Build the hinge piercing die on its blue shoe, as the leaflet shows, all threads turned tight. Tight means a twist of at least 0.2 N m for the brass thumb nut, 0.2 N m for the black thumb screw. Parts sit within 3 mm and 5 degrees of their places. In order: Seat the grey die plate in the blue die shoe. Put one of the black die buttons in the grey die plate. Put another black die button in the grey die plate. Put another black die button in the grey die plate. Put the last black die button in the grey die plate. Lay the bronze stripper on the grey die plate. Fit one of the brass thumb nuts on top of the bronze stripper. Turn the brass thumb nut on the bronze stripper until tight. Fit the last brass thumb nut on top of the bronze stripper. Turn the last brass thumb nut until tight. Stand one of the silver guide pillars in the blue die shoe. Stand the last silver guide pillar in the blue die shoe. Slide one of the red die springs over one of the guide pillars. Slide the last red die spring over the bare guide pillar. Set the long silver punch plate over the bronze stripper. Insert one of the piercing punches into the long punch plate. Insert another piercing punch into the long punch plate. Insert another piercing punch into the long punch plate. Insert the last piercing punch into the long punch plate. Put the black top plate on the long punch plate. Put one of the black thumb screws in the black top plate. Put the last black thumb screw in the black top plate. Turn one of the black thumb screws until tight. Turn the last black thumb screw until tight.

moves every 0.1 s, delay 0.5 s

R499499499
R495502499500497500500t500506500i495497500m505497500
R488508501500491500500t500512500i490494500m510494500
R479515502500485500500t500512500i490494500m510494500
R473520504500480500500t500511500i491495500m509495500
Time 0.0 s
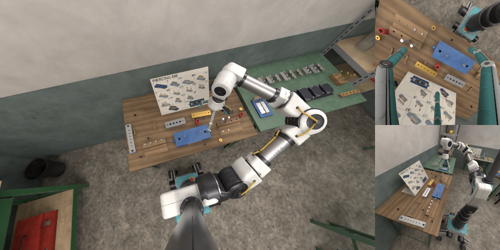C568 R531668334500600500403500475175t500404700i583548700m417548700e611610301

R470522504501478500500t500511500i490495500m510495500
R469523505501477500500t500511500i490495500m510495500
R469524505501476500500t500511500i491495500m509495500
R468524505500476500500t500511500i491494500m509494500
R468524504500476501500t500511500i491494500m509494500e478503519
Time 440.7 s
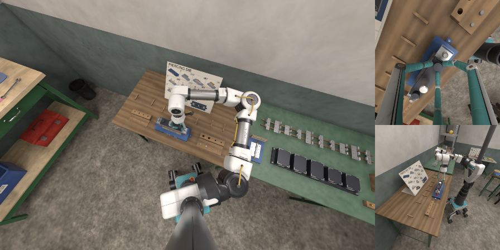C568 R482699331500600500471500404029t500479699i518511700m482511699e571632335

R499499499501434500500
R499499499501434500500e502505500
R499499498501434500500
R499499498500433500500
R499500498500433500500
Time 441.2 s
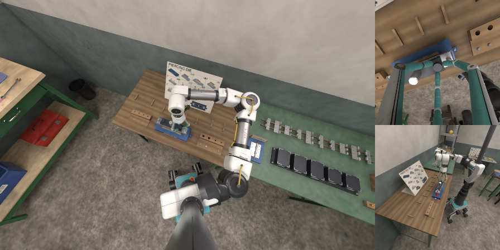C568 R482699331500600499544500410031t500478699i519511699m481511699e570635336

R499500499500433500500
R499499499500434500500
R500498499500434500500e502505500
R499498499500434500500
R499499499500434500500
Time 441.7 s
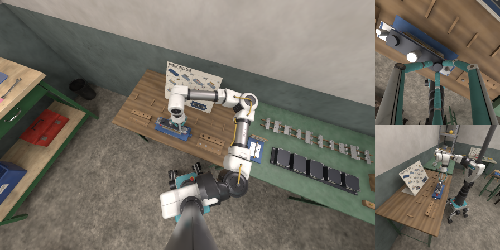C568 R482700332500600500600500494031t500478699i519511699m481511699e570638337

R499499498500433500500
R499499498500433500500
R500499499500433500500
R500499499500434500500e503504500
R499499499500434500500
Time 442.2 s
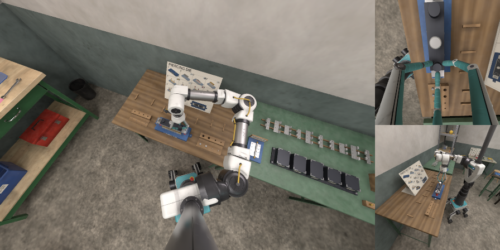C568 R482700332500600500570500572031t500478699i519511699m481511699e569640337

R499499499500434500500
R499499499500434500500
R499499499500434500500
R499499499500437500500
R499499498500454500500
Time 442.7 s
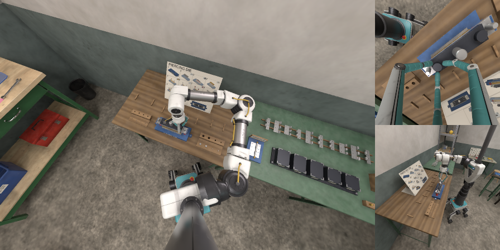C568 R482699332500600500481500598031t500478699i519511699m481511699e569642337

Re503500499
hold
Rt500502500i498499500m502499500
Rt500504500i496497500m504497500
hold
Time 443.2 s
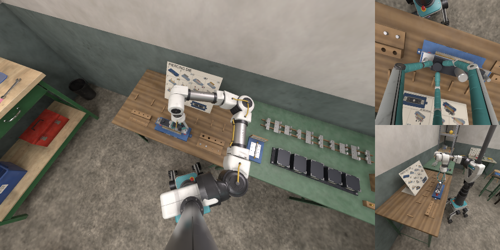C568 R482699332500600500411500546031t500478699i519511699m481511699e569644337

Rt500499500i496498500m504498500
Rt500501500i499499500m501500500
Rt500506499i494496498m507496498
Rt500511497i488493495m513493495
Rt500512496i484491494m516491494
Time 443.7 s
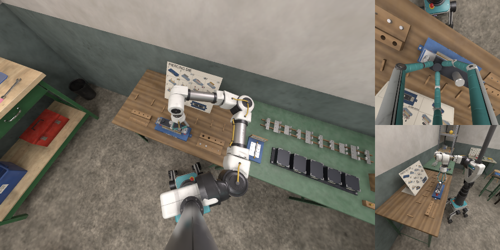C568 R482700332500600500408500540025t500480699i516509700m484509700e569644337

R499499499500503500500
R499499499500521500500
R499499499500542500500
R499499499500558500500
R499499499500565500500
R499499499500566500500e504495499
R499499498500567500500
R499499499500567500500
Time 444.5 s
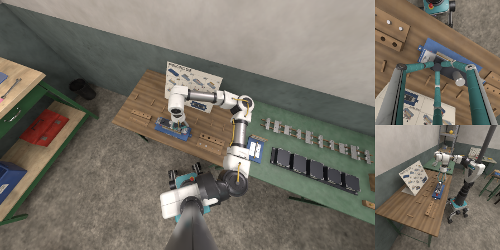C568 R482700332500600500418500557021t500482699i515508699m486509699e569644337

R499499499500567500500i484493494
R499499499500567500500
R498499499500567499500e502495499
R498499499500567499500
R498498499500567500500
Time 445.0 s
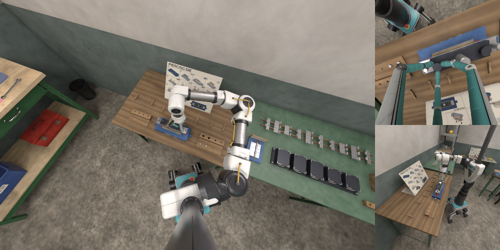C568 R482699331500600500488500599021t500482699i515508699m486509699e569642337

R499499499501567500500
R499499499501567500500e505493498
R499499499500567500500
R499498499500567500500
R499499499500567500500i484493495m514489494
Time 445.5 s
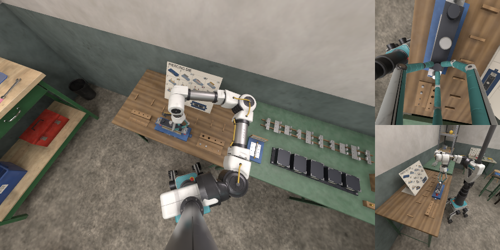C568 R482700331500600499575500566021t500483699i514509699m486509699e569640337

R499499499500567500500
R499499499500567500500
R499499499500567500500e503493498
R499499499500567499500
R499498499500567499500
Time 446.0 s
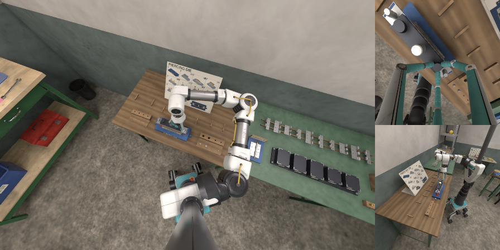C568 R482700331500600500594500467021t500483698i514509699m486509699e570637336

R499499499500567500500t500508498i486494495m513491495
R499499499500564500500t500506498i490496496m509493496
R499499499500544500500t500502499i496498499m503498499
R499499499500522500500t500499500i500501500m499500500
Rt500499500i501501500m499500500
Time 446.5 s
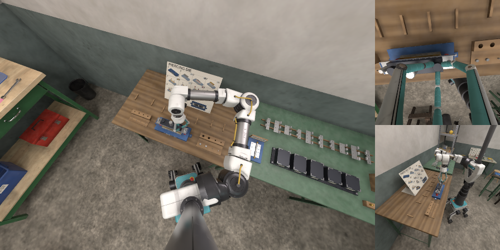C568 R482700331500600500535500407021t500483698i514509699m486509699e570634336

R499499499500500500500t500498500i501501500m498500500
Rt500498500i501501500m498501500
hold
Rt500501500
Rt500501500
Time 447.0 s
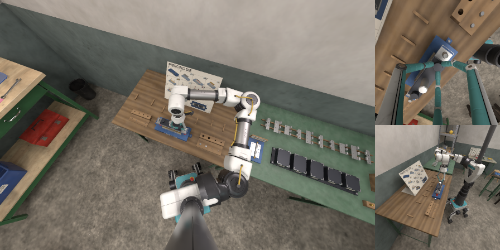C568 R482700331500600500470500405024t500481699i516510699m485510699e570633335

R500499499501491500500t500500501i501501500m499500500e501499499
R500499499501474500500t500498501m498500500
R500498499500458500500i501500500
R499499498500449500500i501500500
R499499499500447500500t500499500
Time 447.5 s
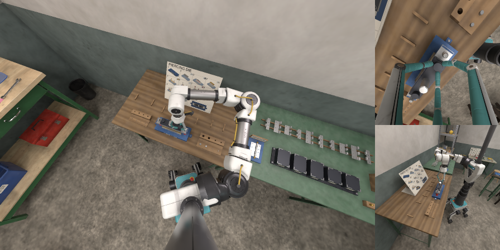C568 R482700332500600500471499404028t500481699i517511699m483511699e570633336

R499499499500446500500e502504500
R499499499500446500500
R499499499500446500500
R499499498501455500500
R499499499501472500500
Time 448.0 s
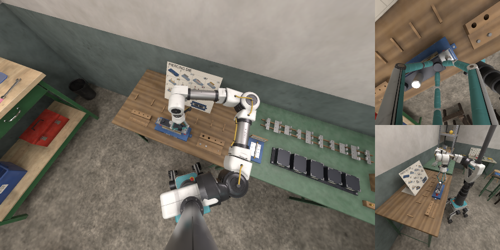C568 R482700332500600500524500403031t500479700i519511700m481511699e570635336

hold
R500499498
Rt500505500i496497500m504498500
hold
R499499499500500500500t500505500i496497500m504498500
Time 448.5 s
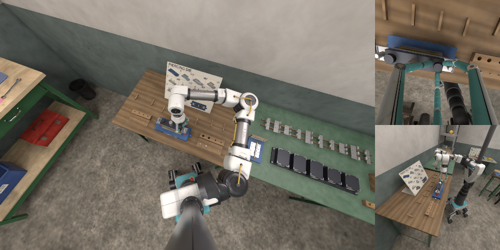C568 R482700332500600500580500440031t500478700i519511700m481511699e570636336

R499499499t500501500i499500500m501500500
Rt500511496i486492495m514492495
Rt500521492i473484488m527484488
Rt500529488i464479482m536479482
Rt500527489i465480482
